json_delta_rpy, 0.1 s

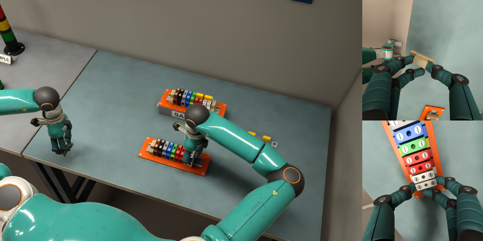R 487 -113 54, 4 2 -100, 97 -25 4, 18, tips 0 -18 144, 12 30 147, -12 5 141. L 374 305 73, -1 0 -100, 98 21 -1, 8, tips 0 13 143, 12 -23 147, -12 -2 141. Base. Camera -114 -260 1051, 58 19 -79, 32 -95 2

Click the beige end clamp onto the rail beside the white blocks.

{"right": {"position": {"x": 0.1, "y": 0.0, "z": 3.9}, "grip": 0.02}, "left": {"position": {"x": -0.4, "y": 0.1, "z": 7.5}, "grip": 0.00}}
